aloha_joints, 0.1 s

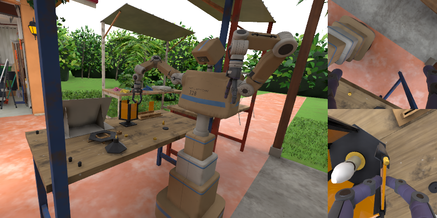R joints 1 119 -22 111 -60 21 -40, 235 -556 200, -2 3 -100, -86 50 3, 0, tips 0 -7 146, 0 9 147. L joints 156 34 -122 110 -84 51 9, 315 284 410, 0 0 -100, 82 57 0, 126, tips 0 75 146, 0 -74 147. Torso joints 543. Base. Camera 1096 564 515, -72 -65 -24, -69 72 9
[2.719, 0.592, -2.127, 1.927, -1.457, 0.888, 0.157, 1.00, 0.000, 0.075, 0.146, 0.000, -0.074, 0.147, 0.021, 2.073, -0.392, 1.931, -1.051, 0.373, -0.698, 0.00, 0.000, -0.007, 0.146, 0.000, 0.009, 0.147, 0.543, 0.000, 0.000, 0.000]

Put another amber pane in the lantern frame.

[2.719, 0.592, -2.127, 1.927, -1.457, 0.888, 0.157, 1.00, 0.000, 0.075, 0.146, 0.000, -0.074, 0.147, 0.022, 2.073, -0.392, 1.931, -1.051, 0.374, -0.697, 0.05, 0.000, -0.011, 0.146, 0.000, 0.013, 0.147, 0.543, 0.000, 0.000, 0.000]
